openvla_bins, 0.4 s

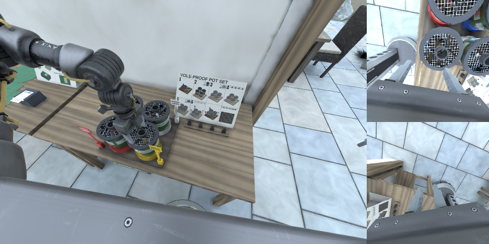R 624 89 449, 0 60 80, 29 76 -58, 26. L -195 43 564, 2 61 79, 34 -75 57, 80. Base. Camera 751, 0 -60 -80

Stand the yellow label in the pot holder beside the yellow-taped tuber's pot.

128 128 128 128 128 128 59 68 91 135 128 137 140 186 128 128 128
